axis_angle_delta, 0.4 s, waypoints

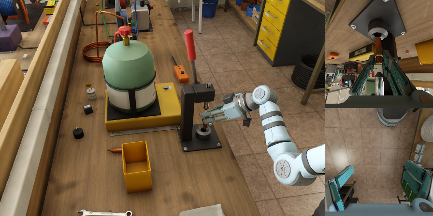R 553 -212 226, 0 0 -100, 0 100 0, 120. L 474 457 121, 44 63 -64, -81 59 3, 21. Camera -258 717 804, 76 -9 -65, -14 -99 -2

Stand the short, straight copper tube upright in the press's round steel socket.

right position: 0.0 0.0 0.0
left position: 0.4 0.3 -0.3; gripper: 0.0
